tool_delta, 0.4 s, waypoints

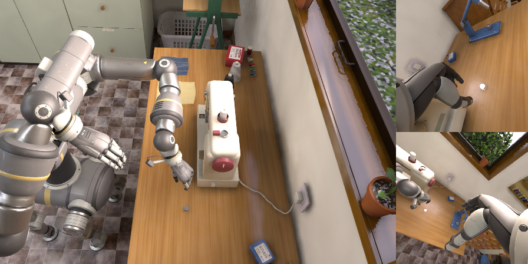R -208 683 416, 0 100 0, 99 0 -17, 81, tips 13 -10 103, 18 89 104, 3 90 105, -11 90 102, -24 88 86. L -16 1062 529, -1 100 1, -74 -1 68, 22, tips 13 -15 104, 12 -64 105, 5 -37 63, -8 -34 55, -18 -33 50. Camera 1206, 4 81 59, 100 -4 0

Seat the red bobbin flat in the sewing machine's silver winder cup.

R500499499500500500500 L512459574501500505500t500500500i500500500m500500500r500500500l500500500
